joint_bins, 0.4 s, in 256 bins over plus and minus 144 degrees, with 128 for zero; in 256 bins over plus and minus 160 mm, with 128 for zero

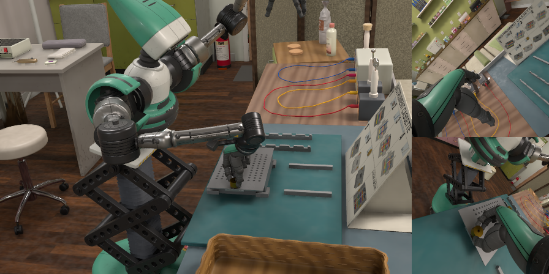R joints 115 61 -98 88 131 -99 -101, 475 -268 71, 1 0 -100, -67 74 0, 22, tips 15 28 124, 24 66 125, 6 63 124, -10 40 63, -21 39 56. L joints 140 55 -68 91 89 -111 35, 481 280 409, 0 0 -100, -100 0 0, 96, tips 15 12 123, 21 -106 124, 4 -106 125, -13 -107 122, -28 -104 102. Torso joints 147. Base. Camera 893 -1366 765, -37 82 -43, 92 38 -8

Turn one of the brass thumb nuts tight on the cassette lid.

130 142 127 143 120 151 164 18 128 129 128 128 126 128 129 127 128 128 128 125 128 129 126 128 128 128 128 128 128 128 255 128 128 128 128 128 128 128 128 128 128 128 128 128 128 128 128 128 128 128
